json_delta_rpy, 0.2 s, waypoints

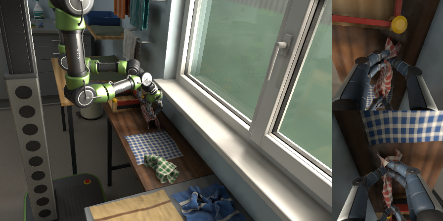R 498 -97 95, 5 1 -100, -100 0 -5, 0, tips 0 -7 144, 12 4 146, -12 5 146. L 503 73 96, 5 3 -100, 100 0 5, 0, tips 0 6 145, 12 -3 146, -12 -4 146. Base. Camera -39 -1247 822, 41 77 -48, 90 -42 10

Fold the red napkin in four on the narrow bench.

{"right": {"position": {"x": -26.9, "y": -1.6, "z": -11.4}, "rotation": {"roll": 0.8, "pitch": -5.8, "yaw": 0.0}, "thumb": {"thumb_x": 0.0, "thumb_y": 29.4, "thumb_z": -19.2}, "index": {"index_x": 0.0, "index_y": -23.5, "index_z": -13.5}, "middle": {"middle_x": 0.0, "middle_y": -23.9, "middle_z": -13.6}}, "left": {"position": {"x": -27.0, "y": -0.9, "z": -11.3}, "rotation": {"roll": 4.2, "pitch": -5.7, "yaw": 0.3}, "thumb": {"thumb_x": 0.0, "thumb_y": -30.7, "thumb_z": -20.8}, "index": {"index_x": 0.0, "index_y": 22.7, "index_z": -13.3}, "middle": {"middle_x": 0.0, "middle_y": 24.2, "middle_z": -14.2}}, "base": {"forward": -0.1, "left": 0.0, "turn_left": 0.0}}
